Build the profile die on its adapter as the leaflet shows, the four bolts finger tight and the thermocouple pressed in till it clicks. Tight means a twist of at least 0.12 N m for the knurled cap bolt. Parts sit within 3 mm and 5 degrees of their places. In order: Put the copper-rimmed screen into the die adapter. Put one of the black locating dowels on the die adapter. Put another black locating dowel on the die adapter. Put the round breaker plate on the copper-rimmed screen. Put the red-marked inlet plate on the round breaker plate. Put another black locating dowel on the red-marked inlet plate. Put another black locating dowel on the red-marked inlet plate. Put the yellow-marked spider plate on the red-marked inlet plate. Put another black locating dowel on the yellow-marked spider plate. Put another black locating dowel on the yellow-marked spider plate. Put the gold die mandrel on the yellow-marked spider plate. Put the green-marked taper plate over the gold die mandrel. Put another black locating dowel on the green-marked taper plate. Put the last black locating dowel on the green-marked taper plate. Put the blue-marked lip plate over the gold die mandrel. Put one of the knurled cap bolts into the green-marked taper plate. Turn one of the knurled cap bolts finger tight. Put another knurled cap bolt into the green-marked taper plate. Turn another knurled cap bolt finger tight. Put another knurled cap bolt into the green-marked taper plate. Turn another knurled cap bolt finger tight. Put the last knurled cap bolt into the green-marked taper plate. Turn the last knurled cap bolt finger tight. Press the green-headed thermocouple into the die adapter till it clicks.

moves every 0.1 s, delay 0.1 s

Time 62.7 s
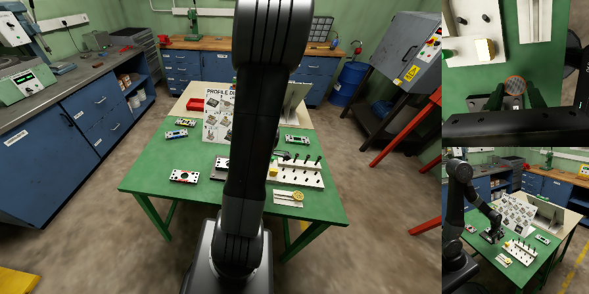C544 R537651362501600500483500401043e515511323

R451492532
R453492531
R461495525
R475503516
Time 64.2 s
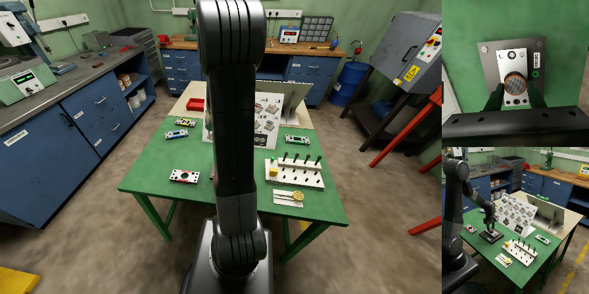C544 R509649381500600500483500401043e502514329

R501509500
R501508499
R500507499
hold
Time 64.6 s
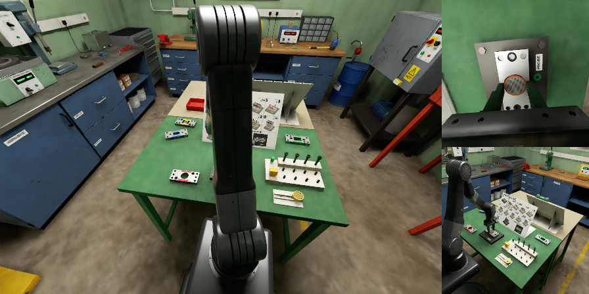C544 R509654381501600500483500401043e501516333

hold
hold
R500500499500500500515
R500500499500500500512
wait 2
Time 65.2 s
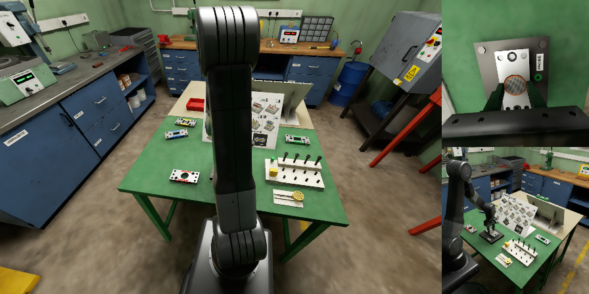C544 R509654381501600500483500401043e501516334

hold
hold
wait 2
R506492499500497500500
R513484499500491500500
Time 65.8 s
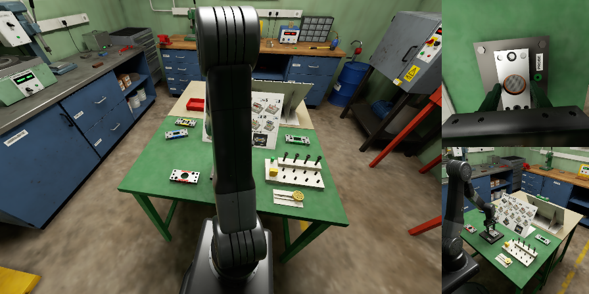C544 R509654381501600500483500401054e501516334

R530484497500480500500
R546488496500469500500
R555493496500463500500
R557496495500461500500
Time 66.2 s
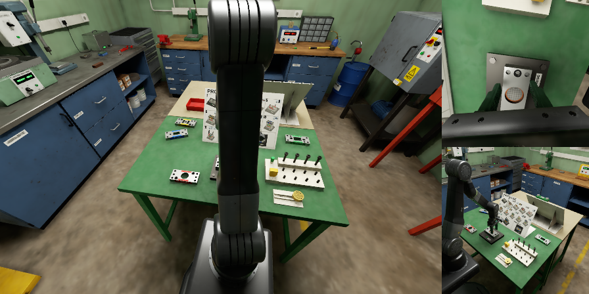C544 R522648380500600500512500401055e508514329

R557498495500460500500
R557499495500460500500
R557499495499461499500
R557499495500461499500
